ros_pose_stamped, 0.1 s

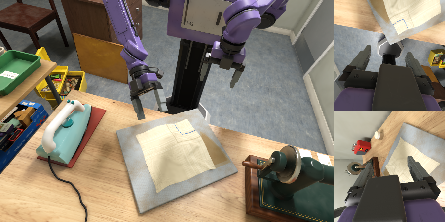R 628 -89 967, 67 52 -54, 0 -72 -69, 94. L 482 97 1047, 0 0 -100, 0 -100 0, 94. Camera 1010 14 1464, -63 -9 -77, -25 97 9
right_pose: {position: {x: 0.6280, y: -0.0887, z: 0.9668}, orientation: {x: -0.866, y: 0.134, z: -0.331, w: 0.350}}
right_gripper: {position: 0.0940}
left_pose: {position: {x: 0.4817, y: 0.0975, z: 1.0470}, orientation: {x: -1.000, y: 0.000, z: 0.000, w: 0.000}}
left_gripper: {position: 0.0940}

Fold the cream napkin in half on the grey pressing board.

right_pose: {position: {x: 0.6090, y: -0.1215, z: 0.9442}, orientation: {x: -0.907, y: -0.137, z: -0.340, w: 0.209}}
left_pose: {position: {x: 0.4815, y: 0.0974, z: 1.0472}, orientation: {x: -1.000, y: 0.000, z: 0.000, w: 0.000}}
